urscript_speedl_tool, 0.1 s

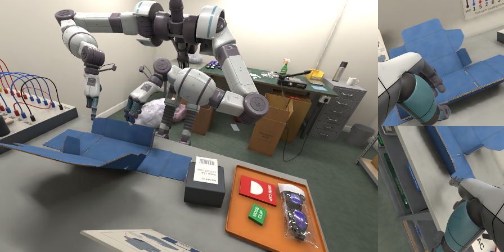R -473 432 852, -25 94 24, 17 28 -94, 69, tips 24 26 134, 38 177 119, 8 54 93. L -216 382 681, -30 95 -10, 24 17 96, 30, tips 21 -33 153, 30 -83 155, 6 -83 155. Base. Camera 491, 5 51 86, 100 -9 0

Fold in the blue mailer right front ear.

speedl(in_tool([0.000, 0.000, 0.000, 0.00, 0.00, 0.00]), a=5) # right
rq_move(106) # right
set_thumb([0.000, 0.000, 0.000]) # right
set_index([0.000, 0.000, 0.000]) # right
set_middle([0.000, 0.000, 0.000]) # right
speedl(in_tool([-0.032, -0.013, 0.117, 0.00, 0.00, 0.00]), a=5) # left
rq_move(191) # left
set_thumb([0.000, 0.000, 0.000]) # left
set_index([0.000, 0.000, 0.000]) # left
set_middle([0.000, 0.000, 0.000]) # left
set_base([0.000, 0.000, 0.00])
